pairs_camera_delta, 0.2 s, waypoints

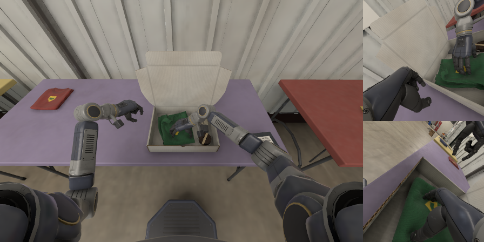R 1 85 770, -1 60 80, -100 -5 2, 95, tips 15 -7 123, 21 98 126, 5 107 125, -12 107 122, -28 104 102. L -223 -23 673, 15 42 89, -55 79 -28, 18, tips 15 -24 125, 16 -70 125, 6 -44 74, -10 -40 66, -21 -39 60. Base. Camera 686, 0 -61 -79

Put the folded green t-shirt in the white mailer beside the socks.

R: position x=+2 y=+5 z=+0 rotation rx=-0.2 ry=+1.5 rz=+1.1 grip=-1 thumb thumb_x=+1 thumb_y=-1 thumb_z=-1 index index_x=+1 index_y=-1 index_z=+0 middle middle_x=-1 middle_y=-2 middle_z=+0 ring ring_x=+0 ring_y=+0 ring_z=+0 little little_x=+0 little_y=+0 little_z=+0 | L: position x=+0 y=+0 z=+1 grip=+1 thumb thumb_x=+0 thumb_y=+0 thumb_z=+0 index index_x=+0 index_y=+0 index_z=+0 middle middle_x=+0 middle_y=+0 middle_z=+0 ring ring_x=+0 ring_y=+0 ring_z=+0 little little_x=+1 little_y=+0 little_z=-1 | base forward=+0 left=+0 turn_left=+0.0
